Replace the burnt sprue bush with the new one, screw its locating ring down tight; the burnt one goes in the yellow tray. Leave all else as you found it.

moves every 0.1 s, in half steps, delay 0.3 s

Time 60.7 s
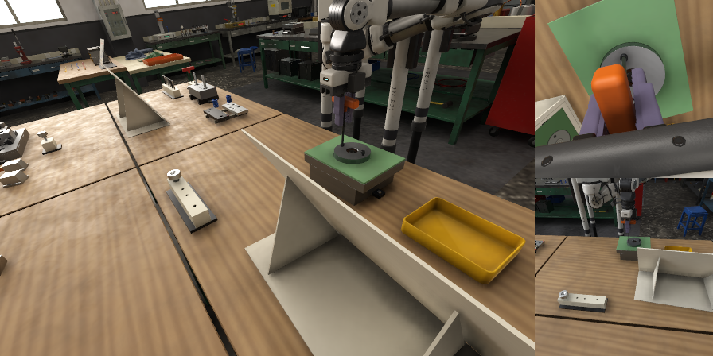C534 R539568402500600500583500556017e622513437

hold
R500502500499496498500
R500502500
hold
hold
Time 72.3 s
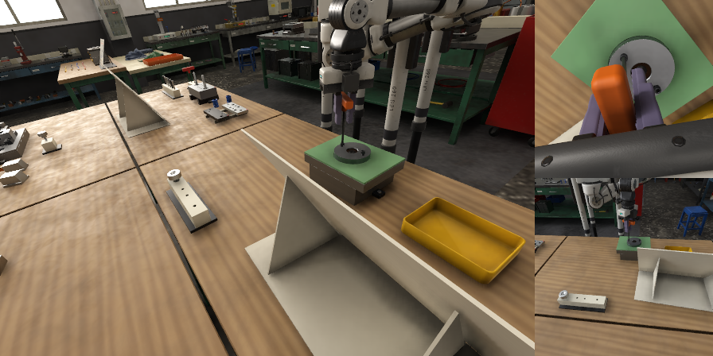C534 R539567402500600500600500503017e622512437

R500502500498390499500
R500502500498430499500
R502502499500474500500
hold
hold
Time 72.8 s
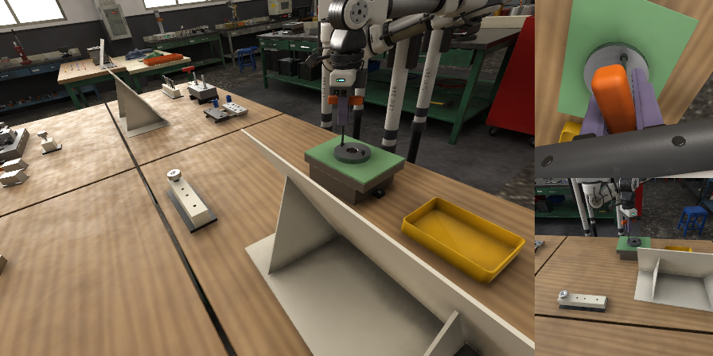C534 R538567402500600500533500594017e622511437

R500494500499500498500
R500490500499508498500
R500490500499550498500
R500494500500594500500
R500500500500614500500e504552478
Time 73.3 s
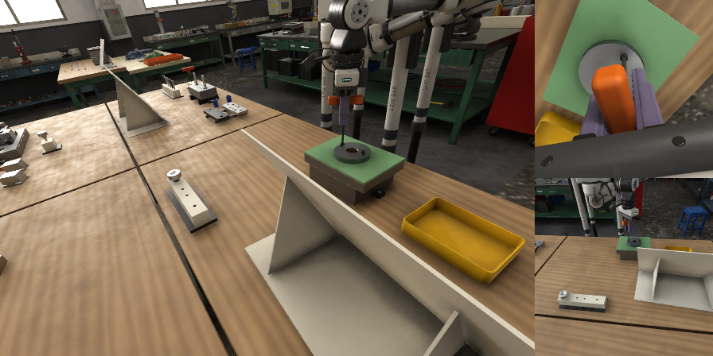C534 R538567402500600500522500598017e622510438

R500500500500618500500
R499500502501620498500e497546478
R500500500501620498500e497516490
R500500500500620500500e500502500
R502500499500618500500e502492506
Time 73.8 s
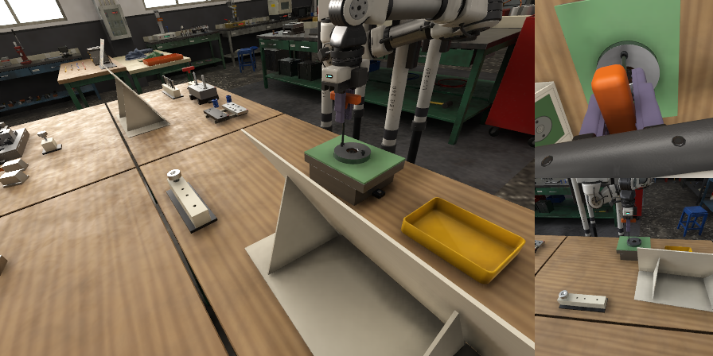C534 R539566402500600500585500553017e623521433

R502500499500618500500e500504500
R500500500502620499500e500498500
R500500500502620499500e499502498
R502500499499620498500e501496502
R500500500500620500500e499506498
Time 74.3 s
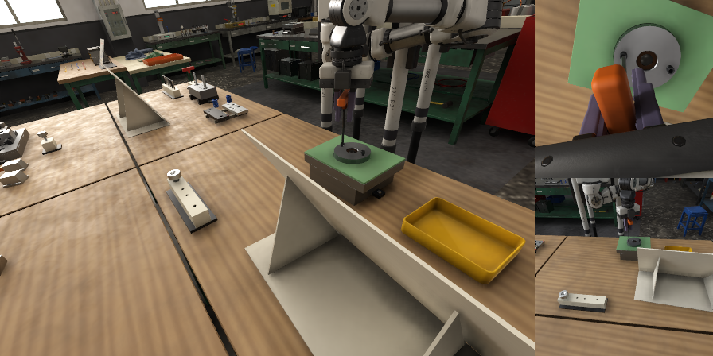C534 R539566402500600500585500447017e623523432

R500500500500620500500e498496501
R499500498500618500500e499504498
R499500498500618500500e500498500
R499500498500620500500e501496502
R500498500500620500500e499492502
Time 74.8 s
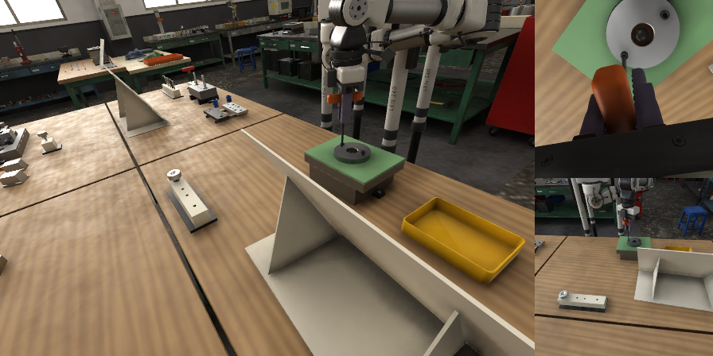C534 R539566402500600500490500401017e623523432

R500500500500620500500e498498501
R500500500500620500500e500502500
R498500501500620500500e499504498
R498498501500620500500e495498497
R498500501502620499500e497518490
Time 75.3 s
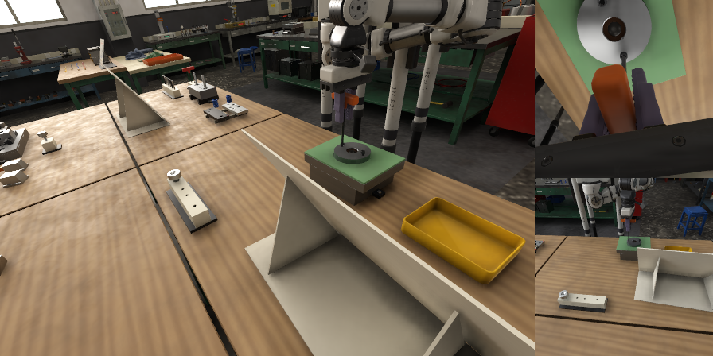C534 R539566402500600500406500465017e623523432

R500500500502610499500
R500506500500570500500e499530490
R500508500
R500508500
R500506500500492500500
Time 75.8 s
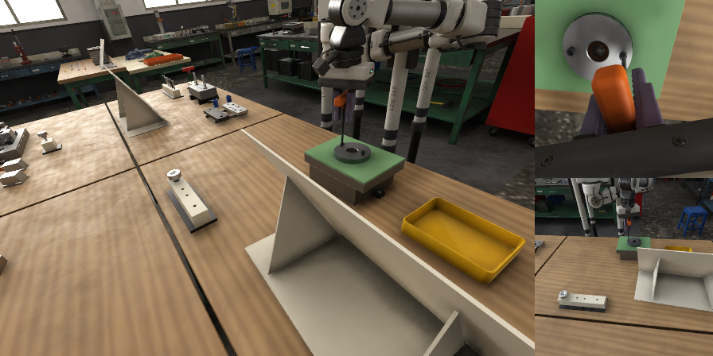C534 R538566402500600500426500567017e622527430

R500504500500452500500e502482508
R500500500500406500500
R502500499500384500500e503456518
R502502499498382501500e503450522
R502502499498382501500
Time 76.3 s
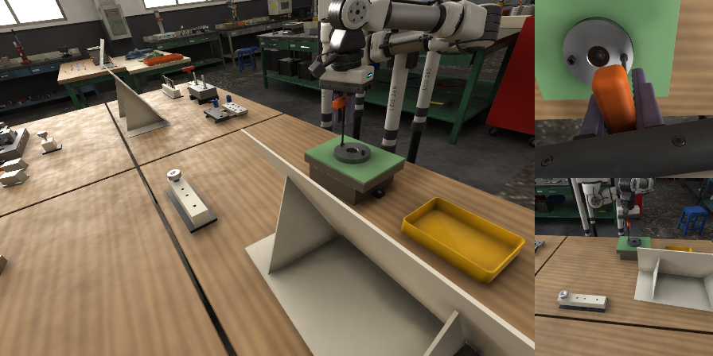C534 R539567402500600500424500565017e622527431

R500502500500380500500
R500502500500380500500
R500502500500380500500e497476509
R501502502500382500500e498484507
R500502500500382500500e499502498
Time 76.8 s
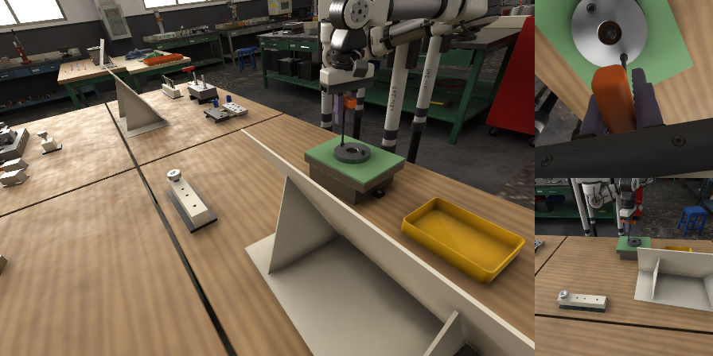C534 R539567402500600500408500462017e623516435

R500502500500380500500e502502499
R500502500500380500500e501506498
R501502502500380500500e501506498
R500502500500382500500e500500500
R500502500500382500500e499494502
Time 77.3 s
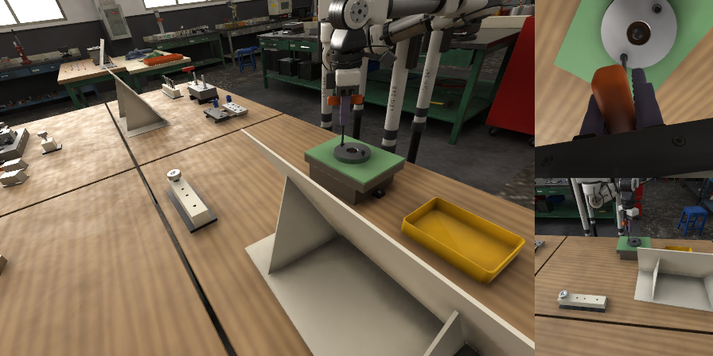C534 R539567402500600500493500400017e622513437

R500502500500380500500e498496501
R498502501500380500500e501506498
R500502500500380500500e500500500
R500502500500380500500e499504498
R500502500500380500500e499502498
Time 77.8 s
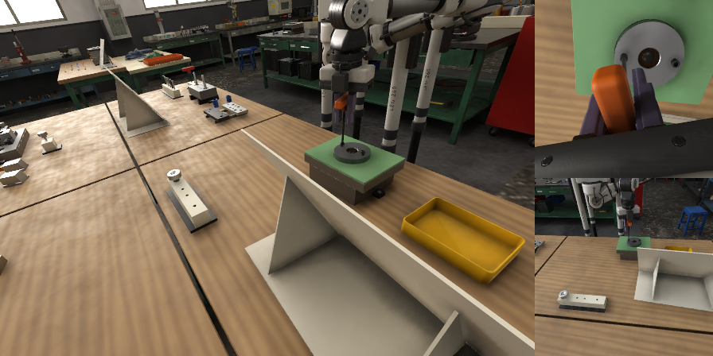C534 R539567402500600500586500450017e622512437

R500502500499382498500e499504496
R499502498500382500500e498498499
R499502498500380500500e498496501
R500502500498388501500e500500500
R500502500498430499500
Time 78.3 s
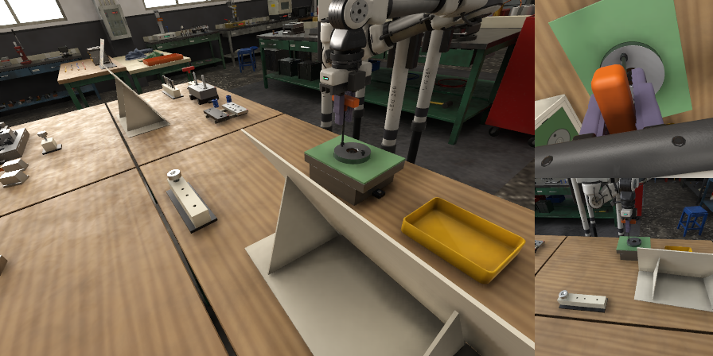C534 R539567402500600500583500555017e622513437

hold
R500502500500496500500
hold
hold
R500494500
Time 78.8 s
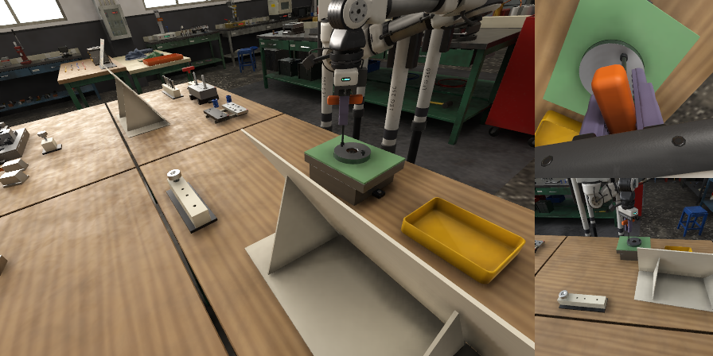C534 R538567402500600500522500597017e622512437

R500490500500508500500
R500490500502548499500
R500494500502594499500
R500498500500616500500e502552479
R500500500500620500500
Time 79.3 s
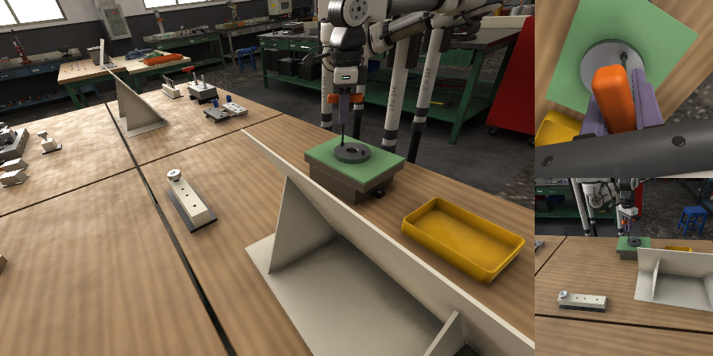C534 R538566402500600500528500596017e622512437

R500500500499618498500e500518492
R500500500499618498500e499506496
R502500501501620498500e500498500
R500500500502620499500e501508498
R502500499500618500500e501500502
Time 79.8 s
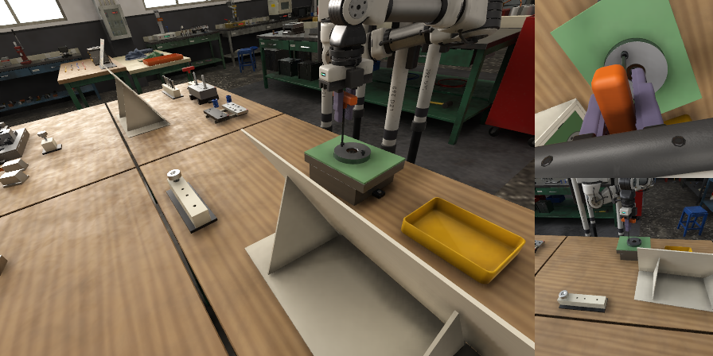C534 R539565402500600500598500522017e623523432

R500500500500620500500e500500500
R500500500500620500500e499488504
R499500498502620499500e499502498
R502500499500618500500e498500501
R500500500500618500500e499506498
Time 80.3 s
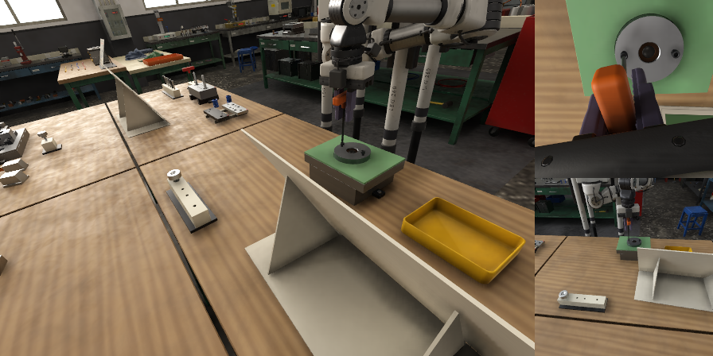C534 R539565402500600500562500422017e623523432

R500500500499620498500e500496500
R499500498500620500500e499504498
R499500498500620500500e501496502
R499500498500620500500e499506498
R500500500500620500500e501498502
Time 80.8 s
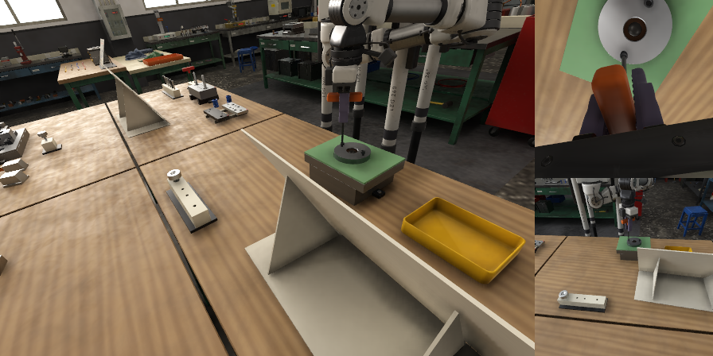C534 R539565402500600500458500409017e623523432

R500500500500620500500e501498502
R500500500499618498500e498492501
R498500501500618500500e495498497
R498500501502620499500e499502498
R500500500502612499500e498512494
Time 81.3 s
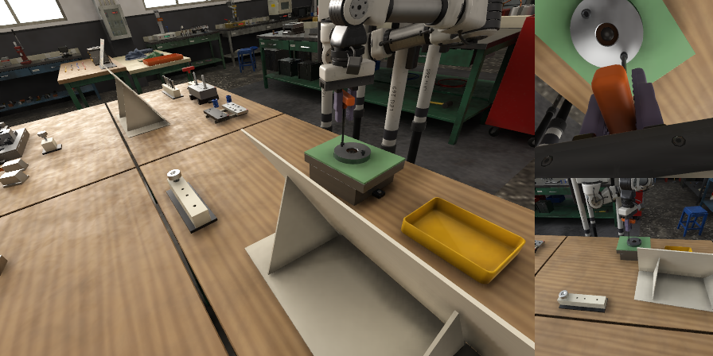C534 R539566402500600500401500487017e623523432

R500504500500570500500
R500508500500526500500
R500508500
R500506500500492500500
R500504500500450500500e500478508
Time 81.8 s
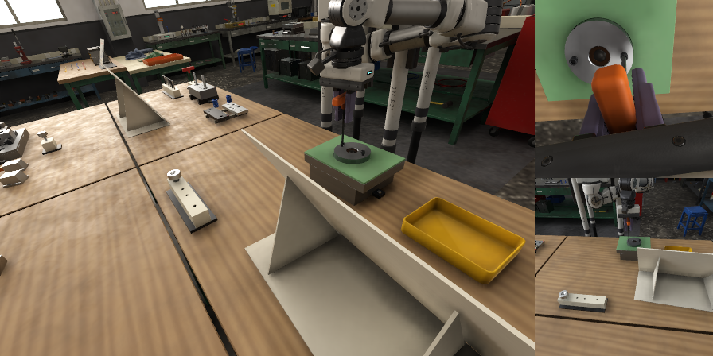C534 R539566402500600500434500575017e622525431

R500500500500406500500
R502502499498384501500e502456520
R502502499498382501500
R502502499500382500500
R500502500500380500500
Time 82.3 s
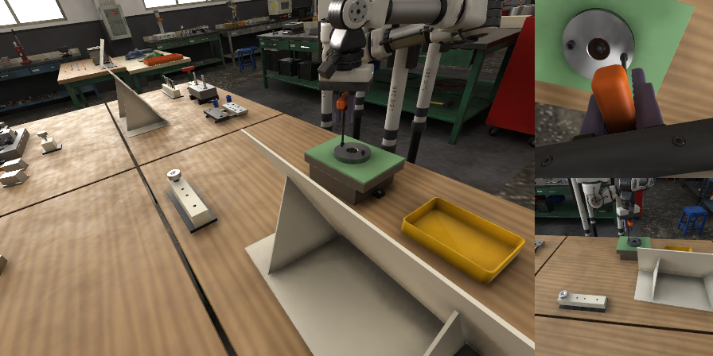C534 R539567402500600500407500538017e623522433

R500502500500380500500e498484507
R501502502500380500500e499494502
R500502500500380500500e499502498
R501502502500382500500e501496502
R500502500500382500500e500498500
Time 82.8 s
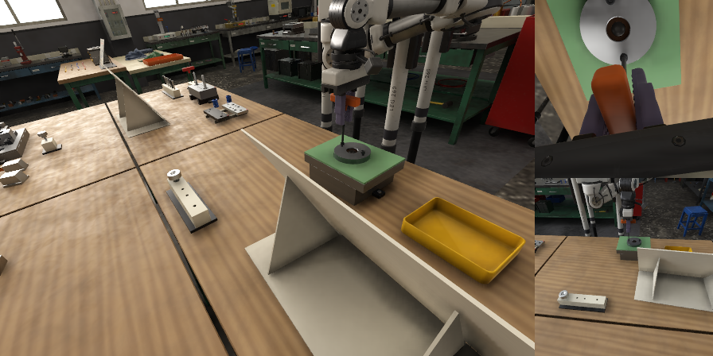C534 R539567402500600500425500434017e622513437

R500502500500380500500e499504498
R500502500500380500500e500500500
R500502500500380500500e501506498
R500502500500380500500e500500500
R500502500500382500500e499504498
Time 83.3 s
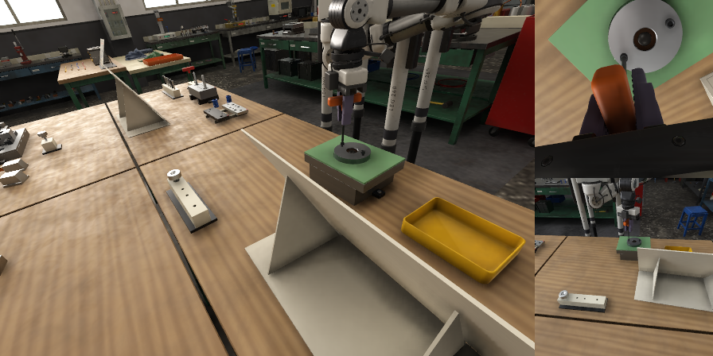C534 R539567402500600500516500401017e622513437

R498502501498382501500e501506498
R498502501498380501500e500500500
R500502500500380500500e501496502
R499502498500380500500e498494501
R499502498500380500500e499504496
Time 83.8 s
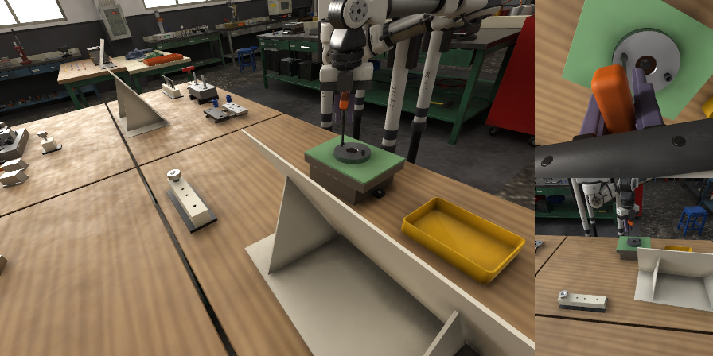C534 R539567402500600500595500470017e622513437

R500502500498380501500e500500500
R500502500498382501500e500490506
R499502498500390500500e497488505
R499502498500430500500
R500502500500474500500
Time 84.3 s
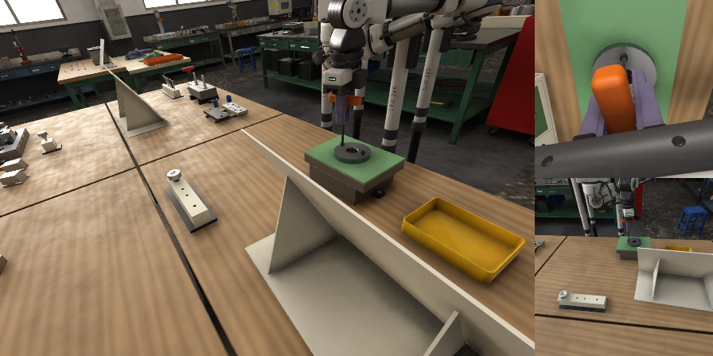C534 R538567402500600500569500573017e622512437

hold
hold
R500494500500500500500
R500488500500508500500
R500488500500548500500
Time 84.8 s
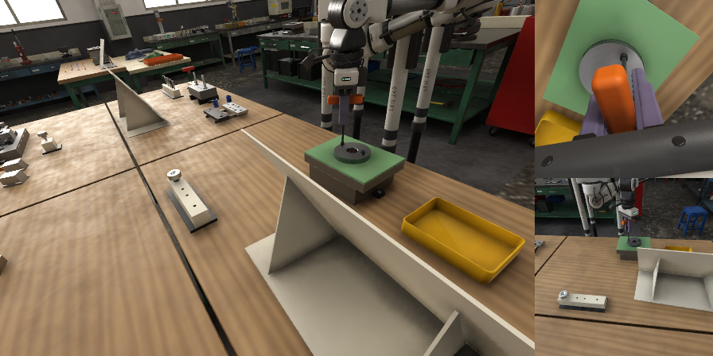C534 R538567402500600500522500598017e622510438

R500496500500594500500
R500502500502616499500
R500500500499620498500e499548477
R500500500499620498500e501540483
R501500502499618498500e500514494
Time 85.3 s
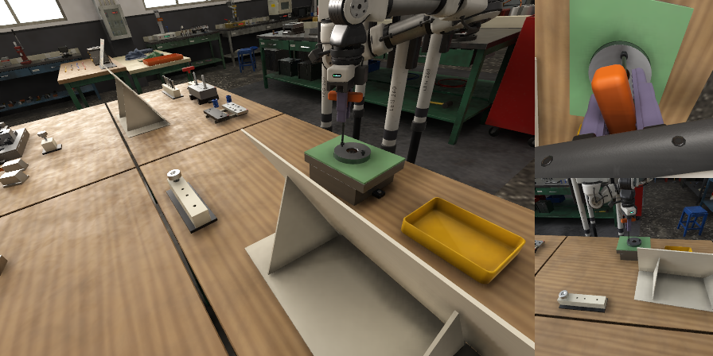C534 R539565402500600500563500577017e622515436

R500500500502618499500e501496502
R502500499502620499500e499492502
R502500499500620500500e498498501
R502500499500618500500e500502500
R500500500500618500500e500502500
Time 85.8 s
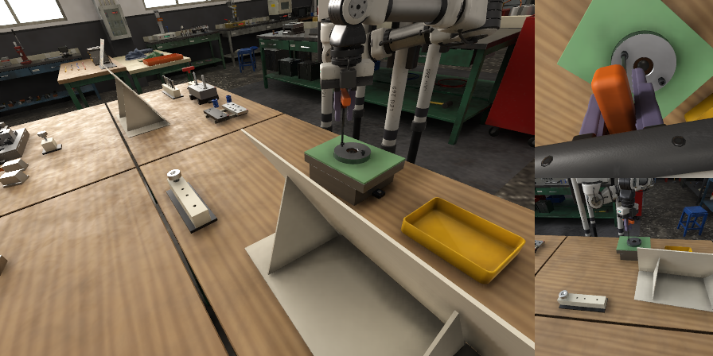C534 R539565402500600500597500478017e623523432

R500500500500620500500e500502500
R500498500499620498500e498492501
R500500500499620498500e499500498
R499500498500620500500e500500500
R499500498502620499500e501508498
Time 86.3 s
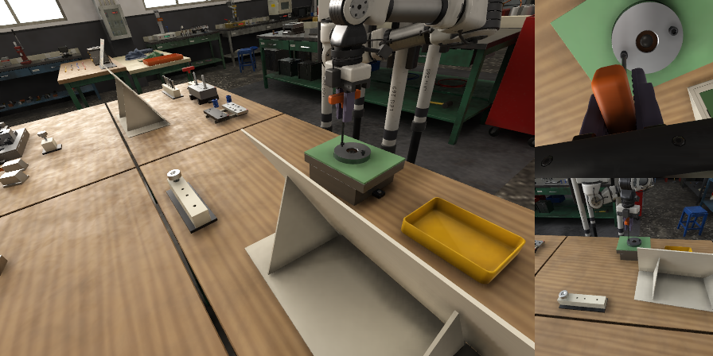C534 R539565402500600500523500403017e623523433

R500500500502620499500e498496501
R500500500500620500500e500502500
R500498500500618500500e501496502
R498500501500618500500e499502498
R500500500500620500500e501496502
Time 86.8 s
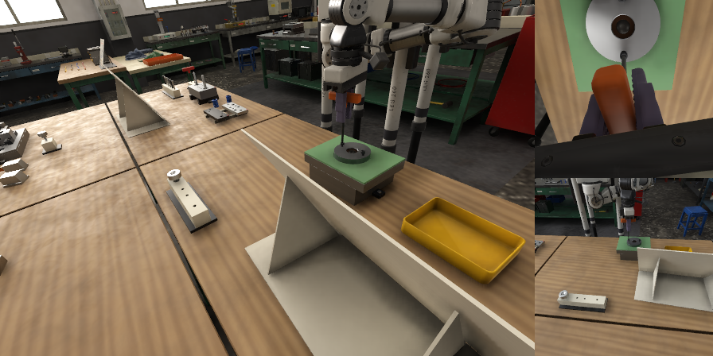C534 R539565402500600500423500437017e622523432

R500500500500620500500e499506498
R500500500500620500500e500502500
R498500501502612499500e496504495
R500504500500570500500
R500508500500526500500
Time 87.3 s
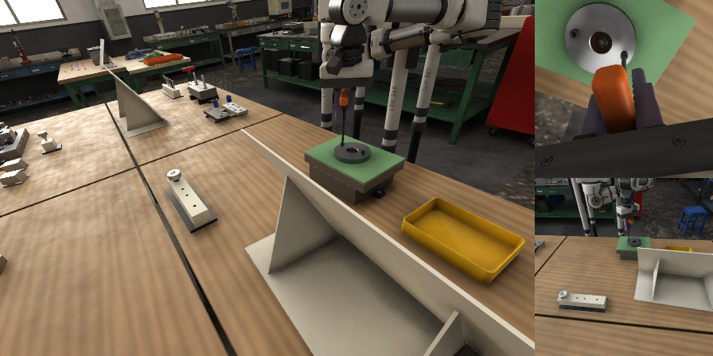C534 R539565402500600500409500541017e623523432

R500508500
R500506500500492500500
R500504500500450500500e501476510
R500500500500408500500
R502500499500388500500e499458517
